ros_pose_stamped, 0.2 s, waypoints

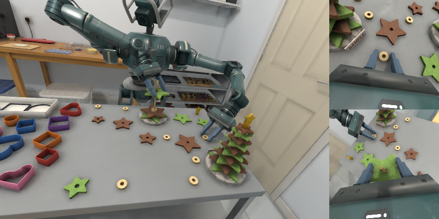R 434 29 947, 51 49 -70, 69 -72 0, 63. L 570 230 816, 30 -65 -70, -91 -41 -1, 33. Base. Camera 1021 -86 1205, -84 22 -50, 17 98 15
right_pose: {position: {x: 0.4342, y: 0.0286, z: 0.9473}, orientation: {x: -0.857, y: -0.343, z: -0.357, w: 0.144}}
right_gripper: {position: 0.0630}
left_pose: {position: {x: 0.5697, y: 0.2300, z: 0.8164}, orientation: {x: 0.775, y: -0.500, z: 0.326, w: 0.207}}
left_gripper: {position: 0.0332}
base: {forward: 0.0000, left: 0.0000, turn_left: 0.000}

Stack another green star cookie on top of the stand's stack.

right_pose: {position: {x: 0.4345, y: 0.0286, z: 0.8692}, orientation: {x: -0.857, y: -0.343, z: -0.357, w: 0.144}}
right_gripper: {position: 0.0608}
left_pose: {position: {x: 0.5697, y: 0.2300, z: 0.8164}, orientation: {x: 0.774, y: -0.501, z: 0.324, w: 0.210}}
left_gripper: {position: 0.0272}
